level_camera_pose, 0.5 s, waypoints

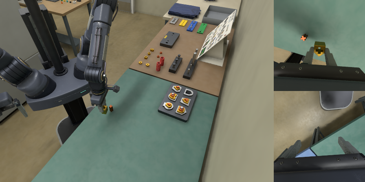R -511 567 379, 0 100 0, 83 0 55, 110. L -182 699 550, 0 100 -1, -19 -1 -98, 32. Base. Camera 807, 0 72 69, 100 1 0
R372642345500600500583500555110 L455675387500600499481499402032 B500500500

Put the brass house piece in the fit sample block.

L492672400500600500561500421000
